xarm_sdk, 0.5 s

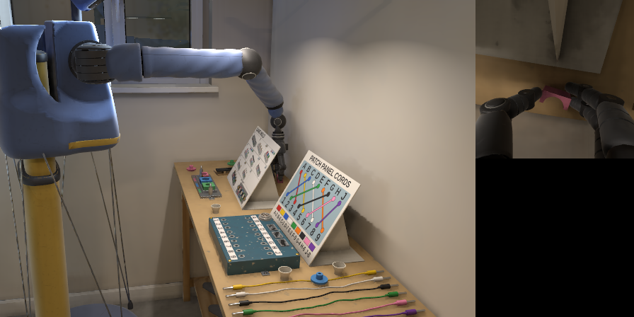R 925 -147 894, -2 -10 -99, 22 97 -11, 45, tips 0 -35 176, 15 28 177, -15 38 178. Base. Camera -225 -1920 1566, 45 85 -27, 89 -46 2
arm.set_servo_cartesian([925.4, -147.1, 894.3, -173.8, 0.0, 167.3])
arm.set_gripper_position(251)
arm.move_thumb(0.0, -34.7, 176.3)
arm.move_index(15.2, 27.8, 176.7)
arm.move_middle(-15.2, 37.8, 178.0)
base.move(0.0, 0.0, 0.0)

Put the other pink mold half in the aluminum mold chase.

arm.set_servo_cartesian([924.0, -159.0, 937.5, -173.8, 0.0, 167.3])
arm.set_gripper_position(170)
arm.move_thumb(0.0, -27.6, 174.1)
arm.move_index(15.2, 28.0, 176.5)
arm.move_middle(-15.2, 26.2, 175.9)
